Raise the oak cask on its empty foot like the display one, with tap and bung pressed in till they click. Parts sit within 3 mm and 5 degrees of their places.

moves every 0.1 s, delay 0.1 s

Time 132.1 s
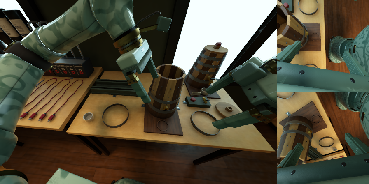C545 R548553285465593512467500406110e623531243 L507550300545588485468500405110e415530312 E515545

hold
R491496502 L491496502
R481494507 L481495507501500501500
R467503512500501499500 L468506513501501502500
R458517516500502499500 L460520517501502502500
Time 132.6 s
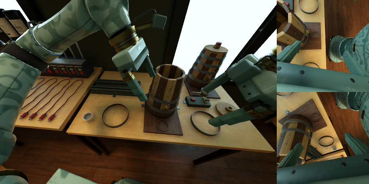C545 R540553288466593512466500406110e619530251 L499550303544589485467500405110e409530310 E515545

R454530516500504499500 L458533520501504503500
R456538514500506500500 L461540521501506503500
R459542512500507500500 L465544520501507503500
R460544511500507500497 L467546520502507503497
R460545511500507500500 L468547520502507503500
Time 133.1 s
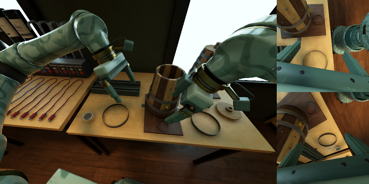C545 R520570295468594514458499409110e603538269 L481568313539590482459500409110e392539302 E515545

R461546512500507500500 L468548520502507503500
R461545512500507499500 L467547520502507503500
R461545512500508499500 L467547520502507503500
R460545513501507500500 L465547519502507504500
R460544514501506500500 L465546518502506503500
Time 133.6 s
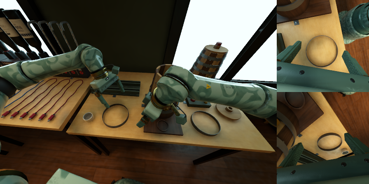C545 R499594301472595517447499415107e584551279 L464593323532592480447500415107e385546295 E515545

R460543515500504500497 L464544517502503503500
R461541515 L464543516503501503500
R467538514500500499500 L468539513503500503497
R474533511 L476533509502500502500
R484525507e481518497 L485524505
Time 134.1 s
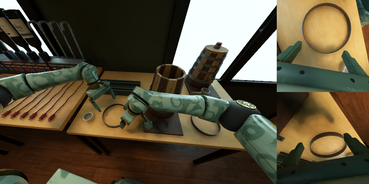C545 R480615308475595517443500418104e563562282 L447616331527594481443500418104e381551291 E515545

R492517503 L493516502501500501500
R498509501 L498508500
hold
hold
L500499500
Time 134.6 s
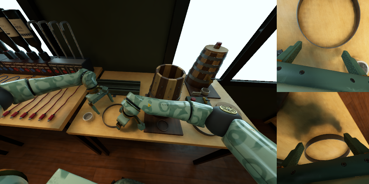C545 R476621309474595518443500418104e561566281 L443622332526595482443500418104e381553290 E515545

R500501500 L501500500
R499507500 L503505499e503499503
R497512500 L506511497
R495512502 L507511495500499500500
R494508504 L508508494
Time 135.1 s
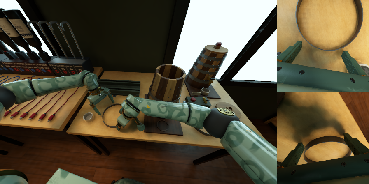C545 R475626310474595518443500418104e559568280 L445626331526595482443500418104e382554291 E515545

R494504504 L508503495
R494502503 L508501495
R494501503
hold
hold
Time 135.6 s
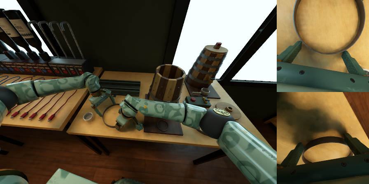C545 R475627311476596517443500418105e557568280 L446626331524596484443500418105e383554292 E515545

R495490502 L508490495
R498478501 L509478495498500498500
R502462500 L514464493
R507452497 L519454491
R511447497502498502500 L522448489499499498500
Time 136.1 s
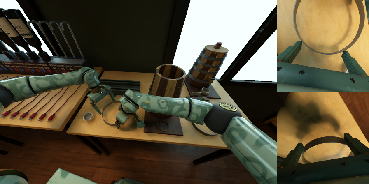C545 R478611310476596517442500418106e561560282 L450610330524596483443500418105e382549292 E515545

R512447497502497502500 L523449488498498498500
R514447498502496503500 L523448488498496498500
R515447498501495503500e520475500 L524448487498496497500
R516448499501494502500e519475499 L525449487498495497500
R516447499501494502500 L525449487498495497500
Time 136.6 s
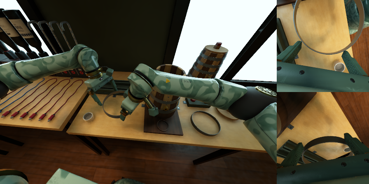C545 R488588308475596515448500415106e572545284 L458587326525596485449500414106e384541295 E515545

R517448499502494503500 L526449488498495497500
R519449500502494503500 L528449489499495497500
R522450501501494502500 L530450490499495498500
R523452503501494502500 L532453492498495498500e523479515
R528454507501494503500 L536456496498495497500e528478516
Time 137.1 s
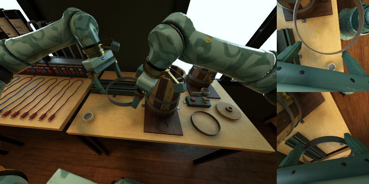C545 R501562308474596513456500410106e582528280 L470562323526596487457499410106e393531302 E515545

R532459511502494503500 L541461500499495497500
R538469517502494502500 L547470506499495497500
R542479522501495502500 L551480512499495497500
R543489527501495502500 L552490517499496497500
R543496529 L553496520
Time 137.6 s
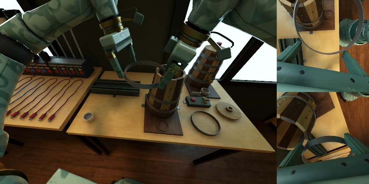C545 R523549317472596510465500406106e595521272 L491548329527596489466499406106e413522310 E515545

R542500528 L553500522500499498500
R541501527 L552502522
R537503524501500502500 L548505519500500497500
R531505520 L542507516
R520507513 L530508509
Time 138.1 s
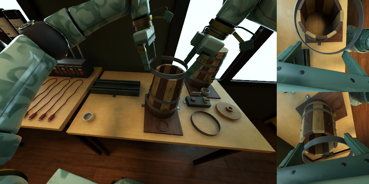C545 R546550330471595510466499406106e601521268 L513550342527596489467499406106e438519313 E515545

R509508507 L519508503
R501505503 L511506499
R496501502501500501500
R495499501
hold
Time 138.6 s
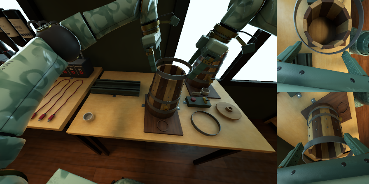C545 R550553332472595510466500406106e602522267 L517553344528595490467500406106e442521313 E515545

R494500500 L505500496
R492507500 L503507496
R489516501502500502500 L501515496500501498500
R490524501e503522502 L502524496
R493527500 L504528496
R494527500 L506527495
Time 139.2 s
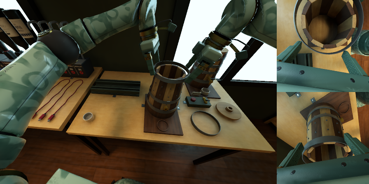C545 R548561332472595511466501406106e603529268 L516560344528595491467500406106e439527315 E515545

R494523500 L506523496
R493520500 L505520496
R493519500 L505520495
R494518500 L505519495
R494517500 L506518495
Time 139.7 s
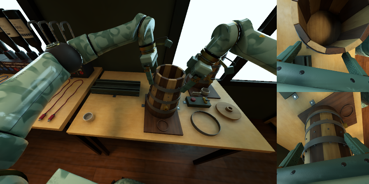C545 R548573332472595511466501406106e605535267 L516573344528595490467500406106e437534315 E515545

R494512500 L505513496
R494507500 L505508496
R494503500
hold
hold
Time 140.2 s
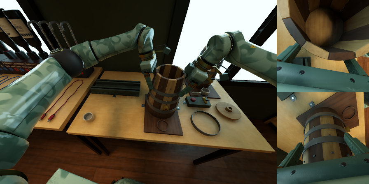C545 R548578332472595511466501406106e605538267 L516578344528595490467500406106e437536316 E515545

R500499498501500501504 L500500498500500499504
R505494496 L495497499
R507478496501500501500 L492486501
R505460497 L494471501
R503446498 L496457500500500499500
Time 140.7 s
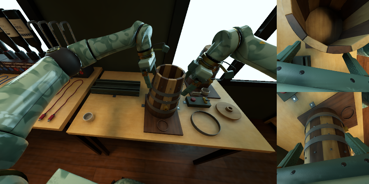C545 R550570331471595512466501406110e606533265 L514572344529595490467501406110e435533315 E515545

R503441497 L498450500
R512451495 L498452500
R522467493 L499460499
R524485493 L500472499
R519495494 L500482500
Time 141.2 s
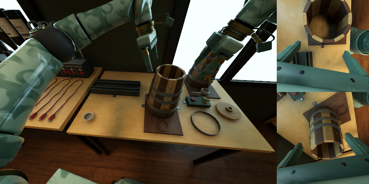C545 R558549329470595512466501406110e607521262 L513550344529595490467501406110e438520314 E515545

R510500497 L499491500
hold
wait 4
R499499499
hold
hold
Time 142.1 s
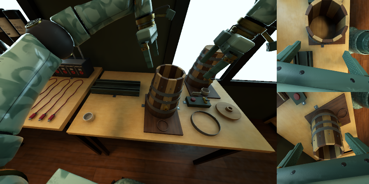C545 R561549328471595512466501406110e609521261 L513548344529595490467501406110e438518313 E515545

R500499499
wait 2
B500498502
B499492509
B499482518
B498472528
B498463537
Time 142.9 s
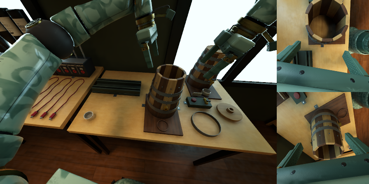C545 R561549328471595512466501406110e610521262 L513548344530595490467501406110e439518312 E515545

B498456545
B498450552
B498446556
B498443559
B498441561
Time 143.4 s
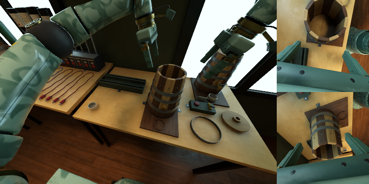C545 R561549328471595512466501406110e610521263 L513548344529595490467501406110e439518311 E515545

B498441561
B498443558
B498447555
B498452550
B498459543
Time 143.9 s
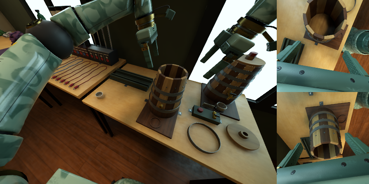C545 R561549328470595512466501406110e608521261 L513548344529595490467501406110e438518313 E515545

B498466534
B498475525
B499485516
hold
R498499500
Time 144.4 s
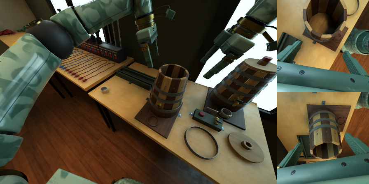C545 R561549328470595512466501406110e608521261 L513548344529595490467501406110e438518313 E515545

hold
hold
hold
hold
hold
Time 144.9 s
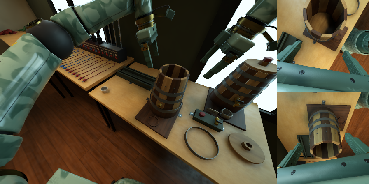C545 R561549328471595512466501406110e609521261 L513548344529595490467501406110e438518313 E515545

R506495492 L507495492
R514492483 L517492482
R525491470 L529491470
R533494460 L537493461
R536497453 L542496454
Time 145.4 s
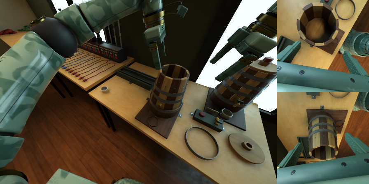C545 R570546317471595512466502406110e617521250 L524545334529595491467501406110e444517312 E515545

R536501451 L542500452
R534508450 L540506451
R531517450 L538513452
R526529455 L534525454499501500500
R520540461499500500497 L529536459499501500497
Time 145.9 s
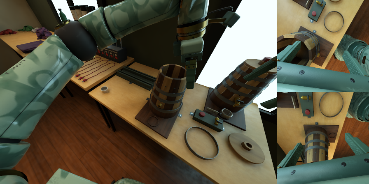C545 R587553293470595513466502406110e630528224 L544551309529595490467501406110e459520310 E515545

R514550470 L522546467
R509555476 L517553473
R504557482499500500500 L513558479
R502558486 L510560484
R501559490 L508561488
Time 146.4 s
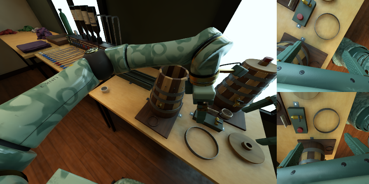C545 R592585280470595511466501406107e632537207 L554583295529595490466500406107e467538310 E515545

R501559492 L507560490
R500559494 L507561491
R500557495 L507560493
R499551496 L505555495
R499542498 L504545496
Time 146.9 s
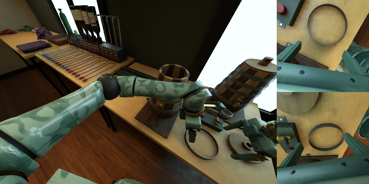C545 R592612278470595511466500406107e632543205 L557611291529595489466500406107e469557306 E515545

R499530498 L502533497
R500518499 L501520498
R500509499 L500509499
R500503500499500500500
L500500500
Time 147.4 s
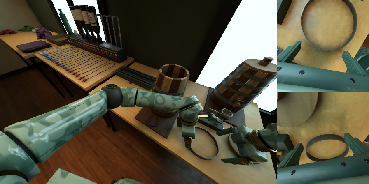C545 R592622278470595511466500406107e632546207 L558621290529595490466500406107e470563304 E515545

hold
R499500500 L500501499
R497505500501500499500 L500506498499500500500
R495511500e500500506 L500512497
R492512501 L502513496
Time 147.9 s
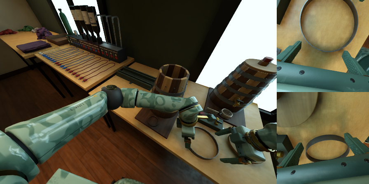C545 R591624278471595511466500406107e632546208 L558624290529595489466499406107e471565303 E515545

R491508503 L505509496
R492504502 L507504496
R493501502 L507501497
R493501502500499500497 L506501497500500499497
R493501502500499501505 L506501497500500498506
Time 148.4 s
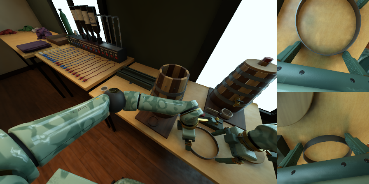C545 R589626279473596511465501406108e632547211 L560627289528595489465499406108e473566301 E515545

hold
R493500501501499502507
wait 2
R493489502 L506489498
R493476503 L505475499
R492460506 L505458502
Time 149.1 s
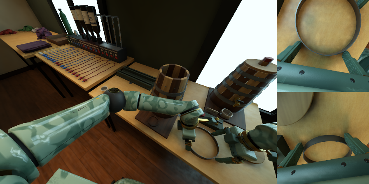C545 R589623279473596511465501406107e632545210 L560624289528595489466499406107e472563302 E515545

R492449509 L505447505
R492444512 L504442508
R491443513 L504442510
R490444514 L503442511
R490443515 L503442512
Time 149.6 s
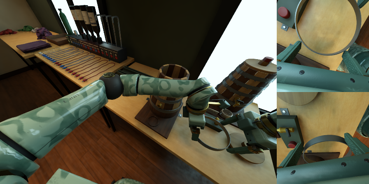C545 R588597284473596511465501406107e632540212 L559598294527596490466500406107e472547307 E515545

R490444516 L502443512
R489445518501499503500e497483523 L501443514
R487446520 L500444516
R486446521 L498445518
R483448524 L495448521
